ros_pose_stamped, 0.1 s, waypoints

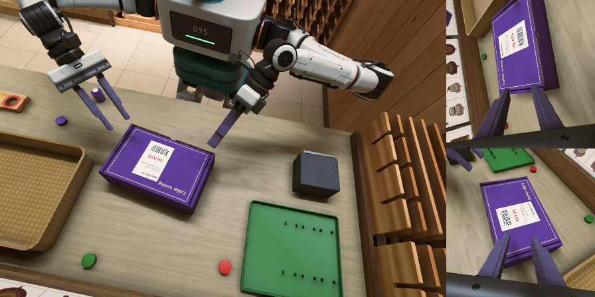R 506 -99 1021, 29 60 -74, 90 -44 0, 40. L 463 168 1018, 60 -34 -72, -77 1 -64, 40. Base. Camera 770 248 1555, -47 -9 -88, -32 94 8
right_pose: {position: {x: 0.5062, y: -0.0986, z: 1.0213}, orientation: {x: -0.791, y: -0.494, z: -0.306, w: 0.192}}
right_gripper: {position: 0.0400}
left_pose: {position: {x: 0.4627, y: 0.1683, z: 1.0178}, orientation: {x: -0.609, y: 0.701, z: -0.351, w: 0.125}}
left_gripper: {position: 0.0402}
base: {forward: 0.0000, left: 0.0000, turn_left: 0.000}

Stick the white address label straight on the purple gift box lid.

right_pose: {position: {x: 0.5054, y: -0.1382, z: 1.0352}, orientation: {x: -0.791, y: -0.495, z: -0.302, w: 0.192}}
right_gripper: {position: 0.0409}
left_pose: {position: {x: 0.4627, y: 0.1683, z: 1.0178}, orientation: {x: -0.609, y: 0.701, z: -0.349, w: 0.124}}
base: {forward: 0.0004, left: -0.0001, turn_left: -0.001}
